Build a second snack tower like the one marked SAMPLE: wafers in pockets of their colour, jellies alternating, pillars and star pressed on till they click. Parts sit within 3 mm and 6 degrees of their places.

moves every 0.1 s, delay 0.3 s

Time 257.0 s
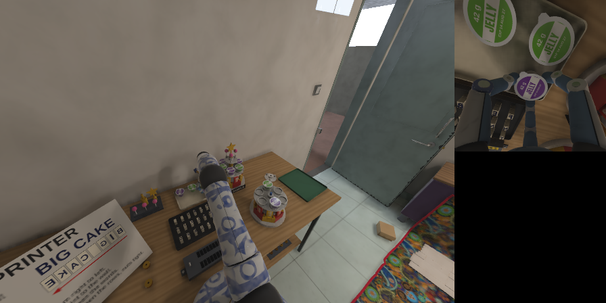C533 R468683418499600500593501536043t500471647i527515647m475515647e489590345

hold
hold
R500494500
R501485500
R504469499500502500500
R509456498500505500500
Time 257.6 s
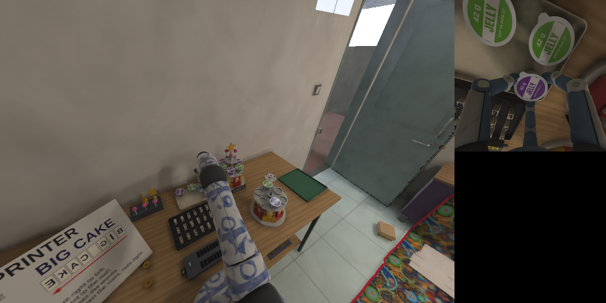C533 R468682418499600500593501536041t500472646i526515646m476514646e489590345

R520454493500512500500
R532459489500519500500
R545468485500525499500
R553478482499530499500
R557484480499532500500
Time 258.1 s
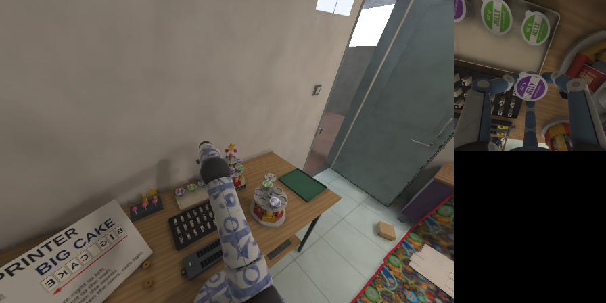C533 R474664416499600501597501523041t500472646i526515646m476514646e491579340

R558486480499533500500
R559487480499533499500
R559487480500533499500
R559487481500533499500
R559488480500533499500
